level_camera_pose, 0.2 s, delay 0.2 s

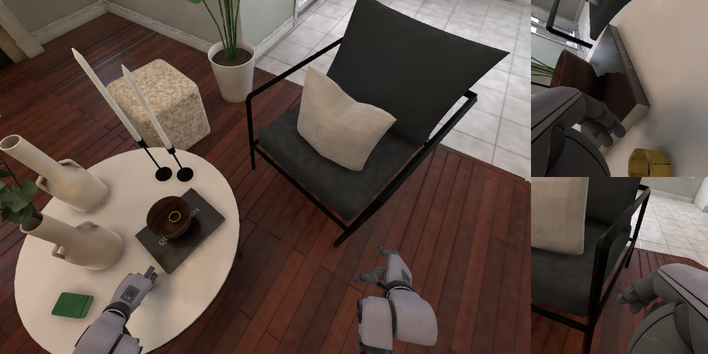R 300 703 124, -26 93 27, 75 2 66, 96, tips 15 -12 123, 26 105 124, 5 106 125, -16 106 122, -40 102 103. L -398 821 75, -41 88 23, -48 0 -88, 73, tips 15 -2 125, 24 -90 126, 5 -90 125, -11 -40 66, -27 -38 60. Base. Camera 877, 0 86 51, 100 0 0
R575676281474593527575502566096t500500500i500500500m500500500r500500500l500500500 L400705269459588523452500412073t500500500i500500500m500500500r500500500l500500500 B500500500

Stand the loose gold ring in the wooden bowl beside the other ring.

L399715271458588522453500412062t500495500i500506500m500508500r500500501l500499500
